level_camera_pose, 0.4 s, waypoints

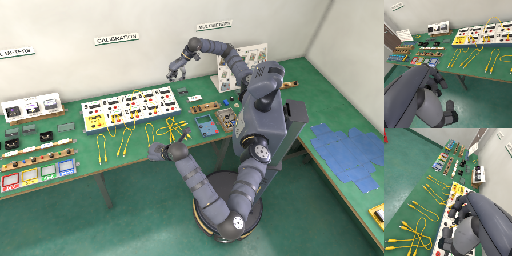R -7 972 1097, 6 98 -20, -96 0 -28, 11, tips 17 28 106, 17 66 107, 6 44 74, -10 41 66, -21 39 59. L -55 971 607, 9 98 19, 89 0 -46, 14, tips 17 -26 106, 17 -67 108, 6 -43 74, -10 -40 66, -21 -39 59. Base. Camera 1343, 6 78 62, 100 -8 0
R498743524506598480404500472011t500500500i500500500m500500500r500500500l500500500 L486743402509598519589500454014t500500500i500500500m500500500r500500500l500500500 B500500500

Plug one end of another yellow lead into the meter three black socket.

Rt500499500m500500499r500500499 Ll501500499 B500500371
